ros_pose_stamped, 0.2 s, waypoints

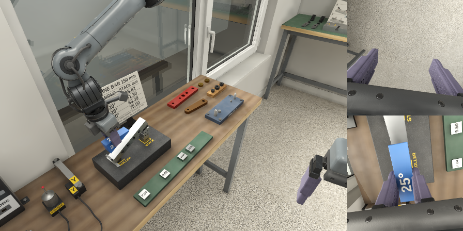R 445 -478 152, -20 5 -98, 22 98 0, 27. L 516 88 318, 0 0 -100, 0 100 0, 94. Base. Camera 809 -60 667, -69 -37 -63, -47 89 -1
right_pose: {position: {x: 0.4445, y: -0.4781, z: 0.1521}, orientation: {x: -0.109, y: -0.988, z: -0.013, w: 0.104}}
right_gripper: {position: 0.0274}
left_pose: {position: {x: 0.5161, y: 0.0875, z: 0.3178}, orientation: {x: 0.000, y: 1.000, z: 0.001, w: 0.000}}
left_gripper: {position: 0.0940}
base: {forward: 0.0000, left: 0.0000, turn_left: 0.000}

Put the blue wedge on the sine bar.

right_pose: {position: {x: 0.4455, y: -0.4799, z: 0.1461}, orientation: {x: -0.112, y: -0.988, z: -0.011, w: 0.102}}
right_gripper: {position: 0.0000}
left_pose: {position: {x: 0.5160, y: 0.0873, z: 0.3176}, orientation: {x: 0.000, y: 1.000, z: 0.000, w: 0.000}}
base: {forward: -0.0004, left: -0.0003, turn_left: 0.000}
